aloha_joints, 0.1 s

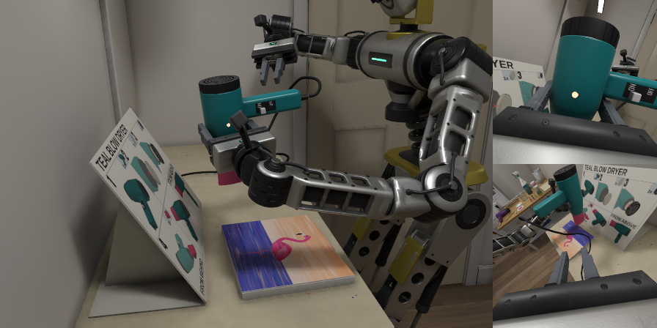R joints 98 58 -80 132 94 -45 -156, 381 -37 1112, 33 75 -57, 86 -49 -15, 24. L joints 34 36 -16 76 -39 71 -76, 531 188 1057, 21 -94 25, -98 -19 10, 77. Torso joints 395. Base. Camera 631 991 1248, -16 -93 -32, -98 19 -4
[0.593, 0.630, -0.285, 1.318, -0.676, 1.234, -1.320, 0.70, 1.715, 1.006, -1.394, 2.298, 1.641, -0.787, -2.727, 0.22, 0.395, 0.000, 0.000, 0.000]

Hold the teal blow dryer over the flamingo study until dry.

[0.581, 0.627, -0.286, 1.346, -0.678, 1.210, -1.310, 0.60, 1.715, 1.007, -1.393, 2.299, 1.640, -0.787, -2.727, 0.22, 0.395, 0.000, 0.000, 0.000]
